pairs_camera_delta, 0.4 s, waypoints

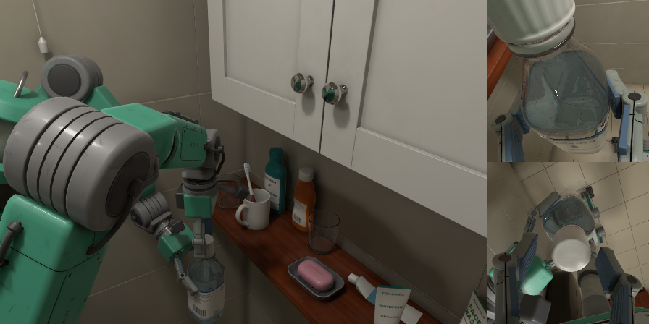R -84 168 766, 0 90 44, -8 44 -90, 62. L -80 261 808, 67 67 -31, -65 33 -68, 69. Camera 1764, 0 -90 -44

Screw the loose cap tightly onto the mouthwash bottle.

R: position x=+0 y=-5 z=-3 rotation rx=+0.0 ry=+0.3 rz=+0.2 grip=-1 | L: position x=+0 y=-2 z=-1 rotation rx=+0.1 ry=-0.3 rz=-0.4 grip=-2
